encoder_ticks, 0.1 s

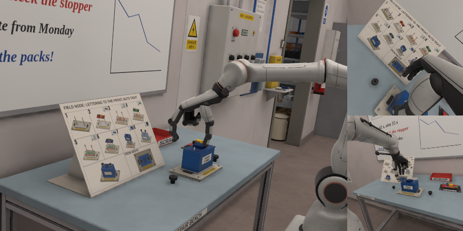R joints -13 -13 111 -13 52 -15, 547 136 146, 1 1 -100, 97 23 1, 92, tips 21 10 177, 34 123 178, 9 124 178, -14 57 94, -30 56 84. Torso joints 358. Base. Camera -67 1358 513, 48 -85 -21, -85 -51 10
1904,1897,3310,1905,2642,1877,92,21,10,177,34,123,178,9,124,178,-14,57,94,-30,56,84,358,0,0,2048

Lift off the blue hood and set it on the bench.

1952,1875,3318,1852,2661,1938,92,22,9,177,34,123,178,9,124,178,-14,57,94,-30,56,84,358,0,0,2048
